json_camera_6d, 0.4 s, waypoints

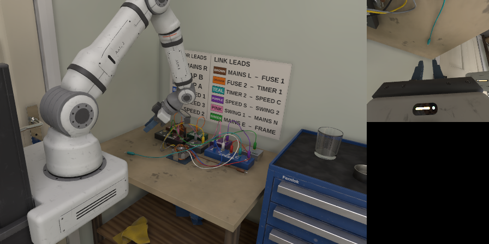R -145 20 1203, -70 59 41, -6 52 -85, 23. Base. Camera 602, 3 -93 -36
{"arm": {"position": [-0.145, 0.020, 1.203], "rotation": [0.716, 0.617, 0.327, -0.063, 0.524, -0.849], "gripper": 0.023}, "base": [0.000, 0.000, 0.000]}

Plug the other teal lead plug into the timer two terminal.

{"arm": {"position": [-0.160, 0.089, 1.234], "rotation": [0.524, 0.841, 0.136, -0.289, 0.326, -0.900], "gripper": 0.023}, "base": [0.000, 0.000, 0.000]}
